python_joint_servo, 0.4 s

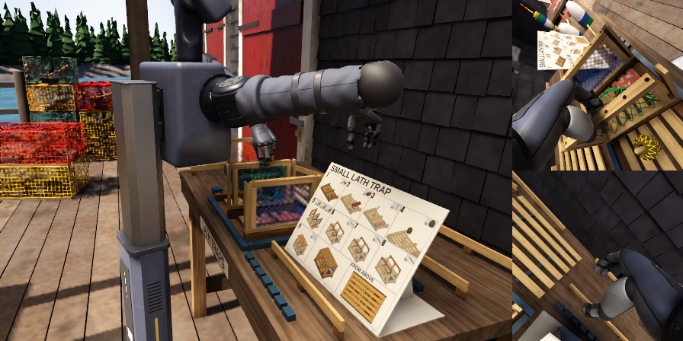R joints 113 67 -106 126 68 -71 64, 490 -251 311, -2 0 -100, 100 1 -2, 59, tips 15 10 124, 24 84 125, 6 84 125, -10 41 66, -22 39 59. L joints 110 41 -123 132 95 -30 -26, 341 50 208, 17 0 -99, 27 96 4, 13, tips 15 -29 125, 24 -57 126, 6 -57 124, -10 -43 56, -22 -41 51. Torso joints 818. Base. Camera -408 -1009 545, 54 80 -27, 83 -56 2
right.servo_j([1.968, 1.162, -1.849, 2.204, 1.193, -1.236, 1.115])
right.gripper.move(0.059)
right.move_thumb(0.015, 0.010, 0.124)
right.move_index(0.024, 0.084, 0.125)
right.move_middle(0.006, 0.084, 0.125)
right.move_ring(-0.010, 0.041, 0.066)
right.move_little(-0.022, 0.039, 0.059)
left.servo_j([1.924, 0.707, -2.154, 2.308, 1.653, -0.523, -0.454])
left.gripper.move(0.013)
left.move_thumb(0.015, -0.029, 0.125)
left.move_index(0.024, -0.057, 0.126)
left.move_middle(0.006, -0.057, 0.124)
left.move_ring(-0.010, -0.043, 0.056)
left.move_little(-0.022, -0.041, 0.051)
torso.move(0.818)
base.move(0.000, 0.000, 0.000)

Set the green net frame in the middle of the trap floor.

right.gripper.move(0.060)
right.move_little(-0.021, 0.039, 0.060)
left.servo_j([1.913, 0.703, -2.162, 2.308, 1.626, -0.514, -0.440])
left.gripper.move(0.000)
left.move_thumb(0.016, -0.051, 0.118)
left.move_index(0.021, -0.046, 0.122)
left.move_middle(0.005, -0.048, 0.119)
left.move_ring(-0.010, -0.042, 0.056)
left.move_little(-0.021, -0.041, 0.052)
